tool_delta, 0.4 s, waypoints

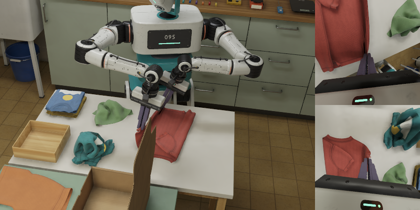R -30 1104 1353, -18 98 -3, -92 -15 36, 5. L 63 1147 1569, -33 94 10, -90 -35 26, 3. Base. Camera 1184, 2 59 81, 100 -3 0

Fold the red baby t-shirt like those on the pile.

R498470487494504484501 L500490494486500500497 B500500500
